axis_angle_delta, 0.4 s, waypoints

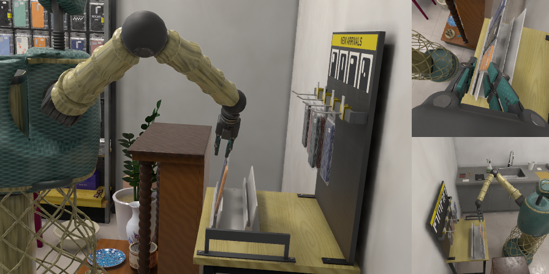R 629 -258 297, 5 51 -86, 93 -34 -14, 26. Base. Camera 96 -1779 717, 28 93 -23, 96 -28 5

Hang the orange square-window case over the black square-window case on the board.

position: 3.3 0.9 -4.1; rotation: 0.45 0.89 -0.03 1.5
base: 0.0 0.0 0.0
